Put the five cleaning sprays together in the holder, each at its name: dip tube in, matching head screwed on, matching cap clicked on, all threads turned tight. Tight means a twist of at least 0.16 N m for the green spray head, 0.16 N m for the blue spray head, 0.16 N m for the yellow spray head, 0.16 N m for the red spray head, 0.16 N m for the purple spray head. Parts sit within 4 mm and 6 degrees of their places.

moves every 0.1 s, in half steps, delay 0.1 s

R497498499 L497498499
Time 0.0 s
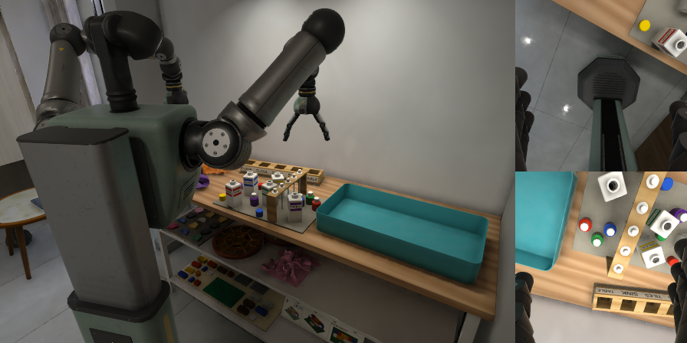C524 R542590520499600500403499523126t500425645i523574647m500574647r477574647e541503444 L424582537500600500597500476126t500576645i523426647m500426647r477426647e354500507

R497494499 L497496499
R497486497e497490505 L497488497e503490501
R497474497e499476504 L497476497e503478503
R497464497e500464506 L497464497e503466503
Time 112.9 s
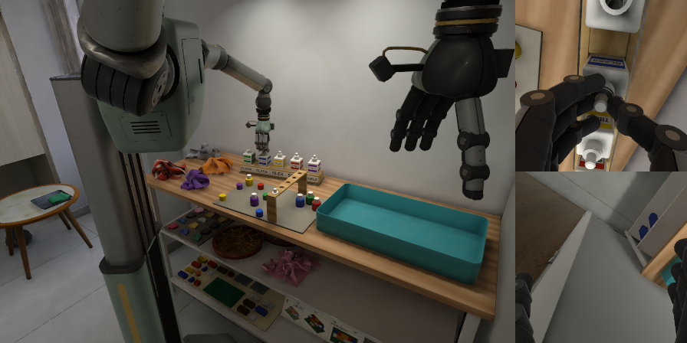C524 R561543345499600501498499600126t500425645i523574647m500574647r477574647e488457327 L505636617499600493540507591009t500514645i523494646m500487648r477493646e456522583

hold
Lt500497499m500506498
Lt500499500m500502500
Lt500501500m500499500
Li500499500r500499500
Lt500501500i500498500m500499500r500498500
Lt500501500m500499500
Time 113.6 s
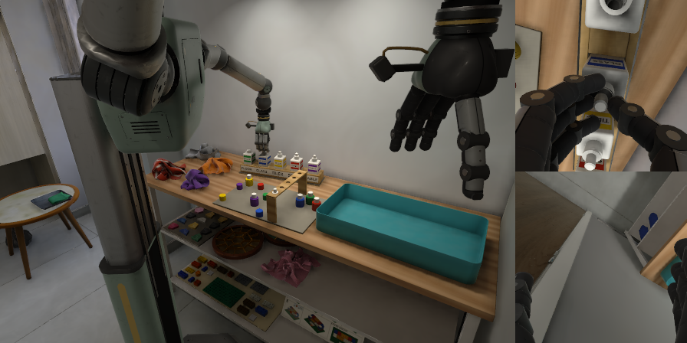C524 R561543345499600501498499600126t500425645i523574647m500574647r477574647e488457327 L505636617499600493540507591011t500515645i523494646m500486648r477493646e456522583

Lt500504500i500496500m500497500r500496500
Lt500507499i500491500m500494499r500491500
Lt500505500i500490501m500496499r500491501
Lt500503500m500498499
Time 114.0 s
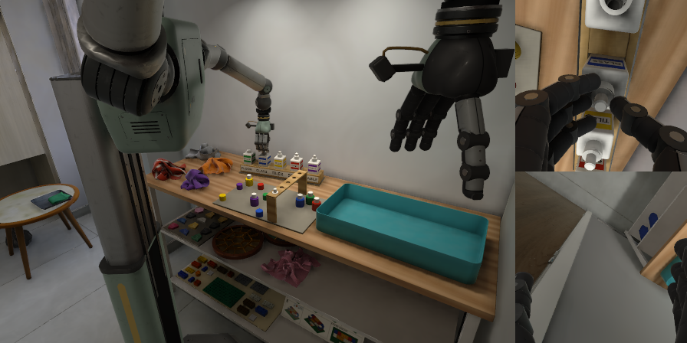C524 R561543345499600501498499600126t500425645i523574647m500574647r477574647e488457327 L505636617499600493540507591020t500520645i523487646m500482647r477486646e456522583

Lt500501500
Lt500499500i500498500r500498500
L497496497
L497482497
L498466494
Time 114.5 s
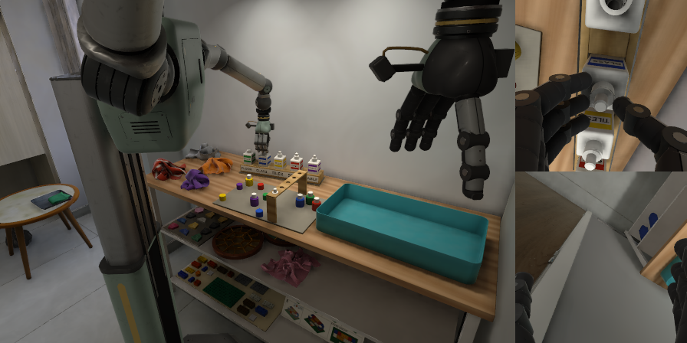C524 R561543345499600501498499600126t500425645i523574647m500574647r477574647e488457327 L505635617499600493540507591021t500520645i523483647m500482647r477482647e456521583

L500464473
L503470444t500501500i500499500r500499500
L505478417501500497500
L505484398
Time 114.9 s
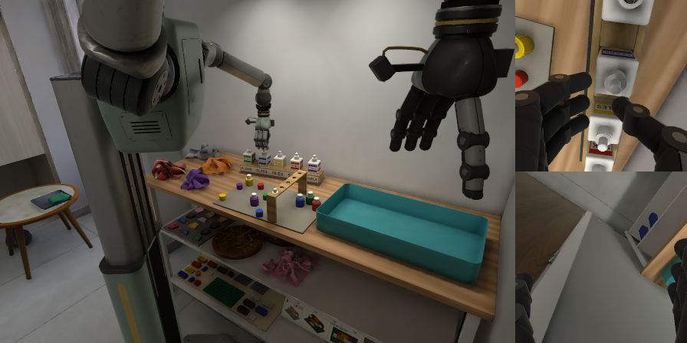C524 R561543345499600501498499600126t500425645i523574647m500574647r477574647e488457327 L505629609499600493540507591020t500520645i523482647m500482647r477482647e449517584

L505490389502500499500i500499500
L507492389
L509494388
L507496389500500500500
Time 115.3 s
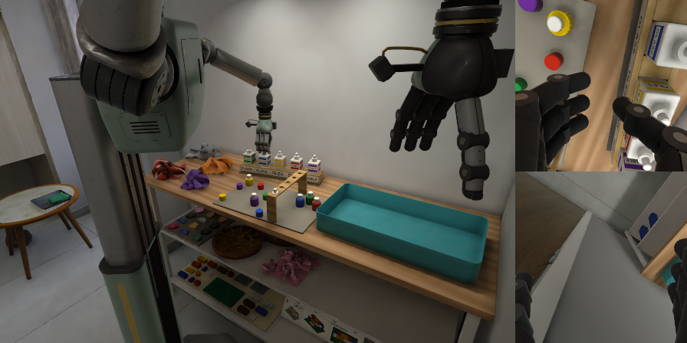C524 R561543345499600501498499600126t500425645i523574647m500574647r477574647e488457327 L507627586500600495540505591021t500520645i523481647m500482647r477481647e445515584

L507498389
L507498389502500499500
L507498389
L507498389
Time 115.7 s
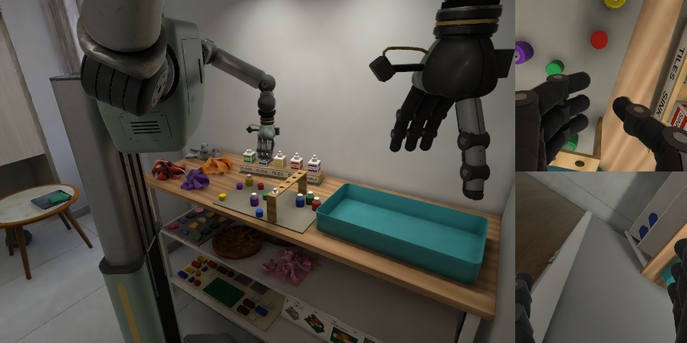C524 R561543345499600501498499600126t500425645i523574647m500574647r477574647e488457327 L509627562500600496540503592021t500520645i523481647m500482647r477481647e449517584

L508498386499500498500
L507498391
L507498389502500499500e578528488
L507498389e591526482
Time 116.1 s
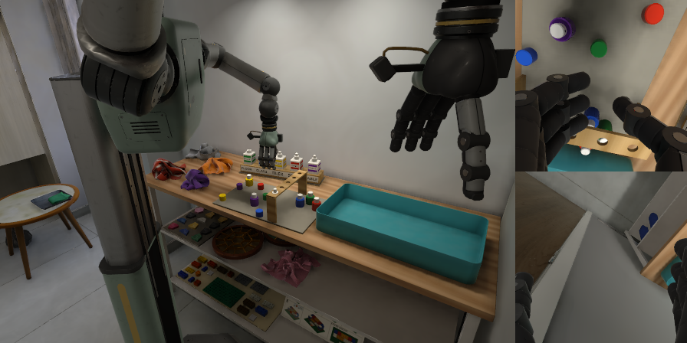C524 R561543345499600501498499600126t500425645i523574647m500574647r477574647e488457327 L511627538500600497540503592021t500520645i523481647m500482647r477481647e462523582

L509498390e597528474
L506500391500502500500e600530464
L503498405e592528458
L504500421502500499500
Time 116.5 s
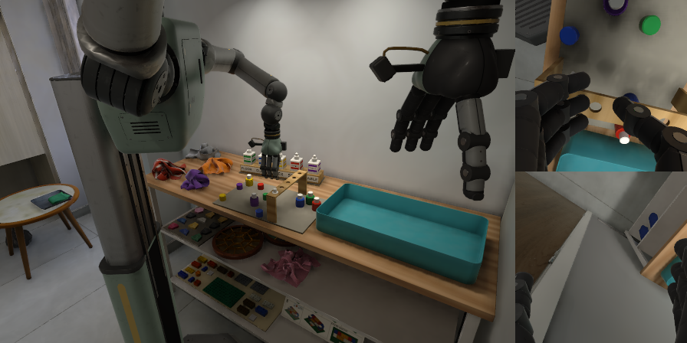C524 R561543344499600501498499600126t500425645i523574647m500574647r477574647e488456327 L513627515501600498541502591021t500520645i523481647m500482647r477481647e482529576

L502506445
L499512471
L497510490
hold
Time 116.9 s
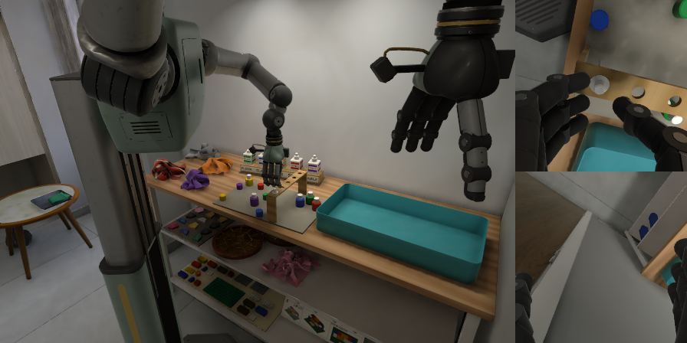C524 R561543344499600501498499600126t500425645i523574647m500574647r477574647e488456327 L514628505501600499540501591021t500520645i523481647m500482647r477481647e491532571

hold
hold
hold
hold
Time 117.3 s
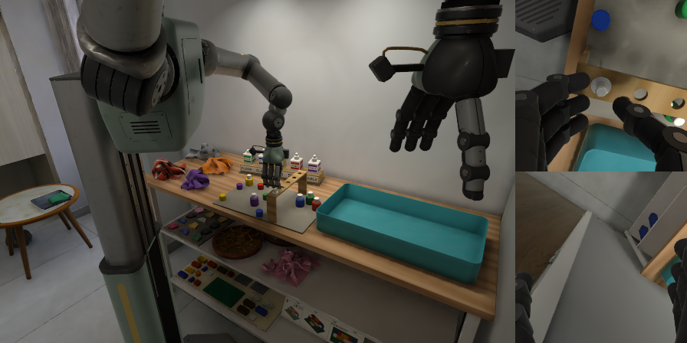C524 R561543344499600501498499600126t500425645i523574647m500574647r477574647e488456327 L514628505501600499540501591021t500520645i523481647m500482647r477481647e490532571

hold
hold
L498500501
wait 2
L498498501
L498506501
L496520501
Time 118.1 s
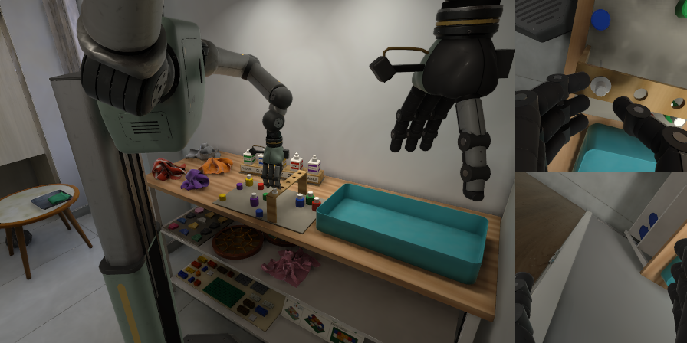C524 R561543344499600501498499600126t500425645i523574647m500574647r477574647e488456327 L514629505501600499540501591021t500520645i523481647m500482647r477481647e490532571

L494530500
L496530501
L498520501
L498508501
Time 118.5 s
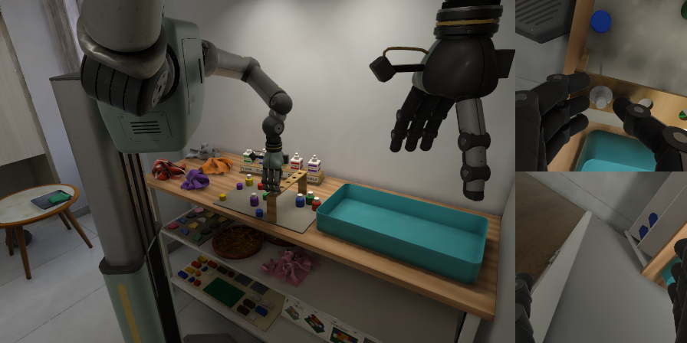C524 R561543344499600501498499600126t500425645i523574647m500574647r477574647e488456327 L513635505501600499540501591021t500520645i523481647m500482647r477481647e490535570

hold
Lt500498500i500502500m500502500r500502500
Lt500495500i500505500m500505500r500505500
hold
Lt500495500i500505500m500505500r500505500
